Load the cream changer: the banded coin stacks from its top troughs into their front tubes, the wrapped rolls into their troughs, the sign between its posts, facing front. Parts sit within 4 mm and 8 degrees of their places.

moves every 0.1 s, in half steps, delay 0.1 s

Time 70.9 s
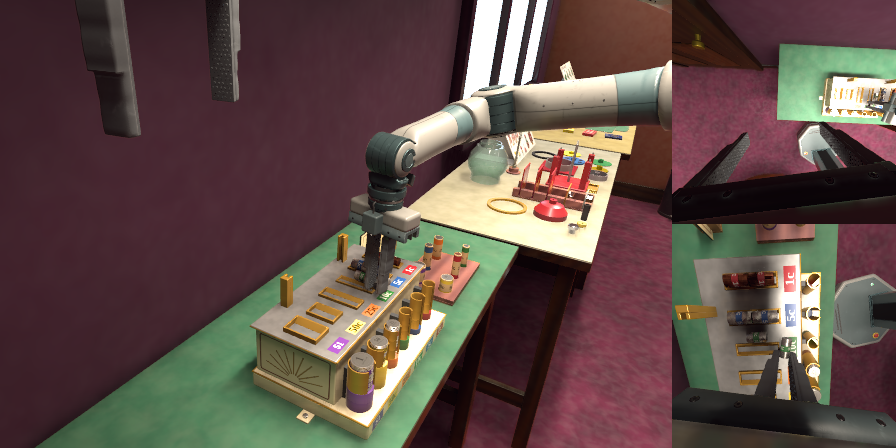C526 R523634457496600497574500433017e587559517 L468528353500600500533500594128e532488303

R515478497476530525500
R515486497476534527500
R513486497477534528500
R513488495477534530500
R513486495479532530500
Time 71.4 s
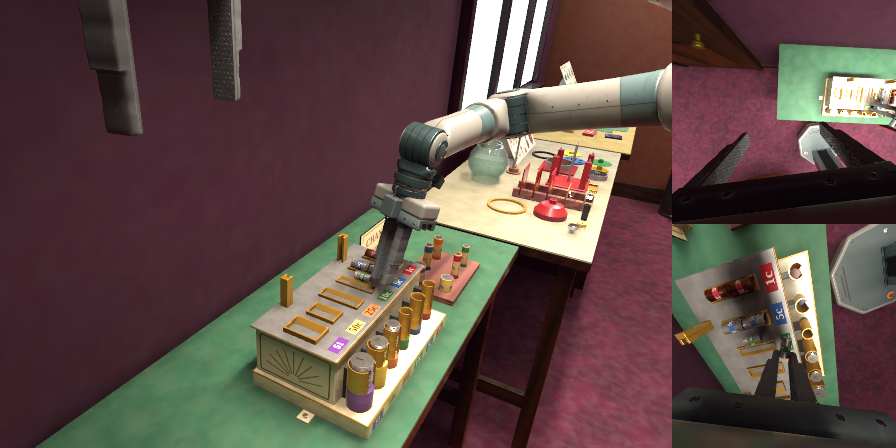C526 R526630457476596484558501419017e600562528 L468528353500600500533500594128e532488303

R515488495481532533500
R515488495482534533500
R515490495484534533500
R515490495486534534500
R515492495488534534500
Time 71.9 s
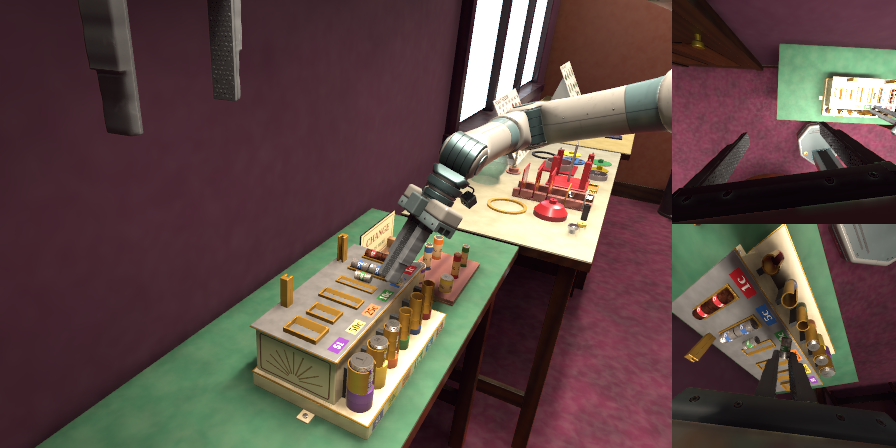C526 R528628456451585481537500407017e614570534 L468528353500600500533500594128e532488303

R515492495490534537500
R513492495490532537500
R513494495492532537500e546574479
R513494495494534538500e541578470
R515496495498534538500e539584462
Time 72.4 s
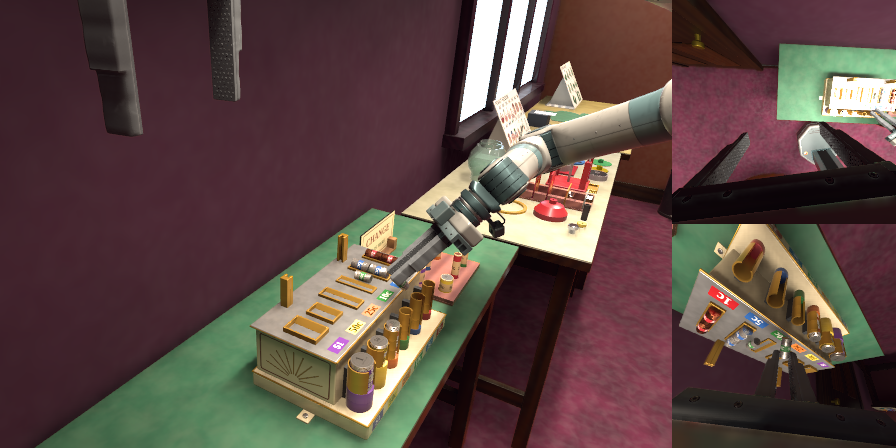C526 R531627455429569490515500401017e625583533 L468528353500600500533500594128e532488303

R515496495500534539500e537590451
R515498495502534539500e537592443
R515498495502534539500e535590436
R517500496504534540500e534588432
R517500496506534538500
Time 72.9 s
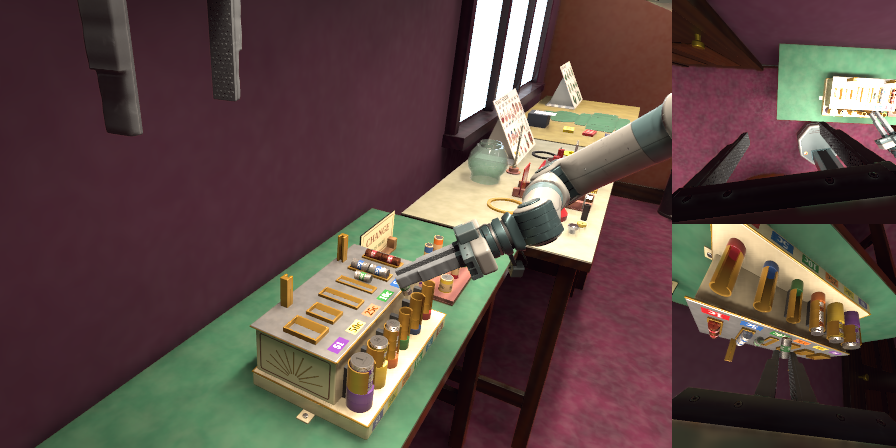C526 R533627454413548508491500400017e633601523 L468528353500600500533500594128e532488303

R517500496508534539500
R515502497510534539500
R515506497510534537500
R515510497513534536500e510560418
R513516497515532536500e504552419
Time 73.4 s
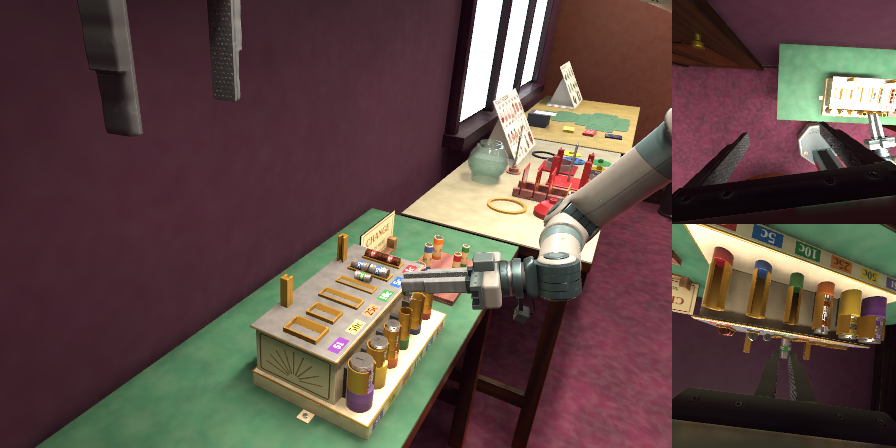C526 R536628453408524532468500405017e639617508 L468528353500600500533500594128e532488303

R511520496515530534500
R507520497512526527500
R507516497510520521500
hold
hold
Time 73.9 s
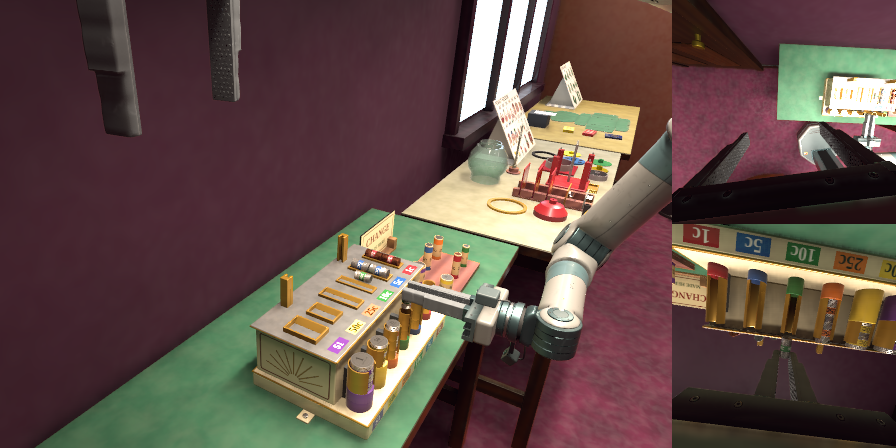C526 R537632453413502550450500413017e639626493 L468528353500600500533500594128e532488303

hold
hold
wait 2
R502508500
R504518501
R504526501
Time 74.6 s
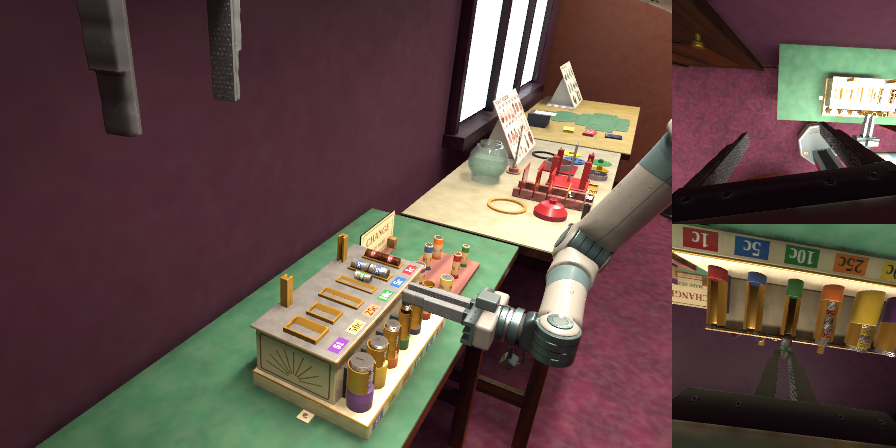C526 R537633453414501551449500414017e639627491 L468528353500600500533500594128e532488303

R504530501
R502530500
R502528500500500500512
R502520500e495500497
hold
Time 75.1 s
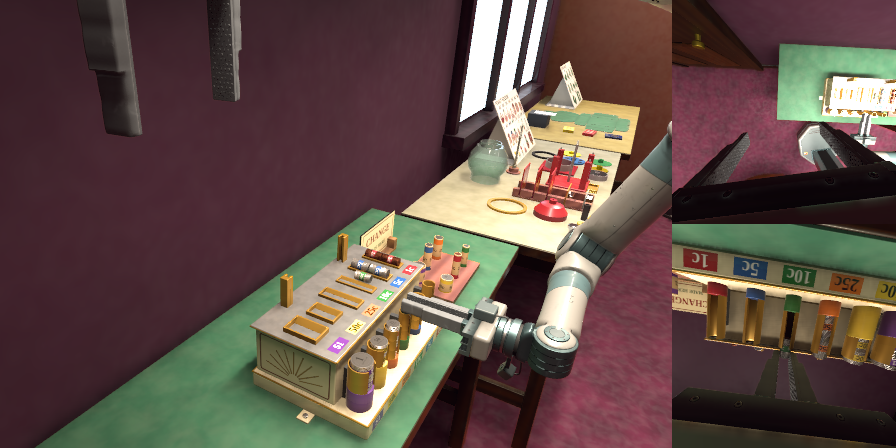C526 R537639453414500551449500414018e641628490 L468528353500600500533500594128e532488303

hold
hold
hold
R504480501
R504460501
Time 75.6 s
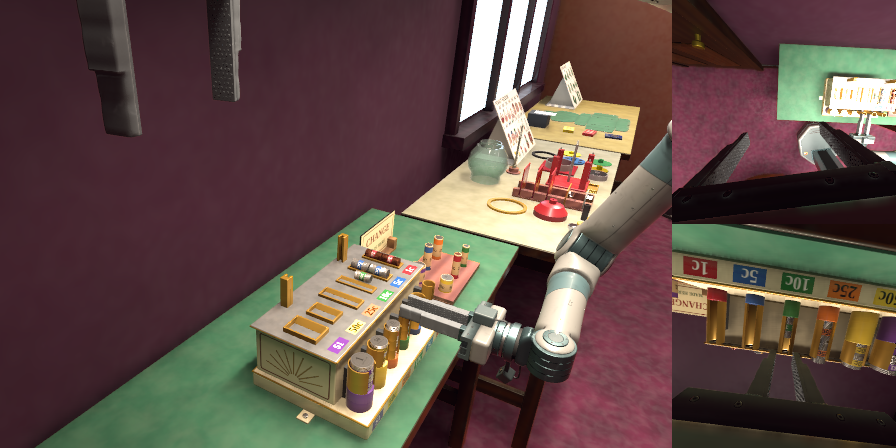C526 R537640452414500551449500414029e640628490 L468528353500600500533500594128e532488303

R502440502
R502432502e485490511
R502438502e483490511
R502450500504500499500
R504470501519500490500
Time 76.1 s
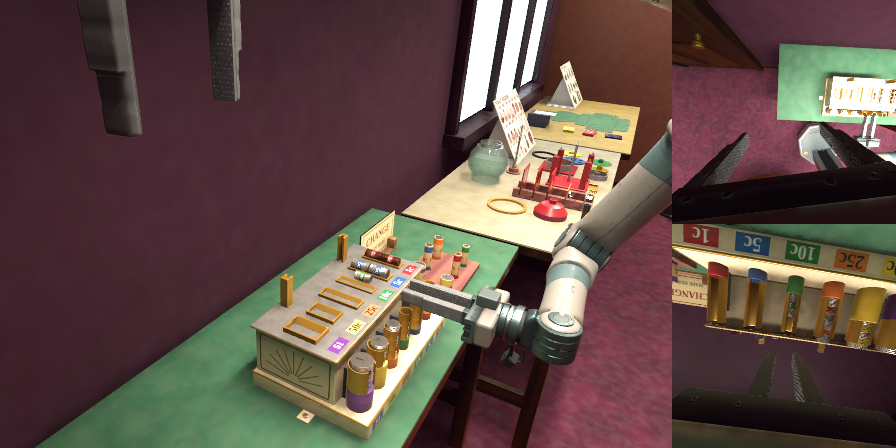C526 R537630452414501551449500414029e639626491 L468528353500600500533500594128e532488303

R504484501540500478500
R502494500570500460500e471484512
R502496500594500445500
R502498502610500436500e453474520
R502498502617500432500
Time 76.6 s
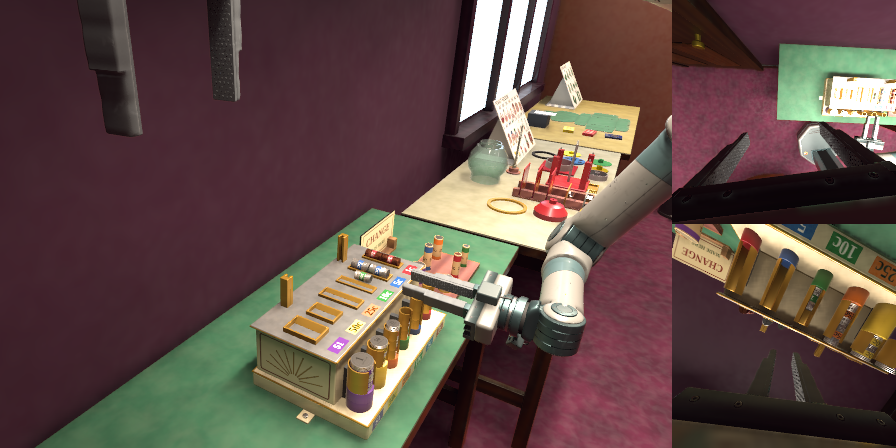C526 R537627452414500551453537420029e635624493 L468528353500600500533500594128e532488303

R502498502620500430500e447470519
R502498500620500428500
R504498501620502428500e443466516
R504498501620500428500
R502498500620500428500e440462513
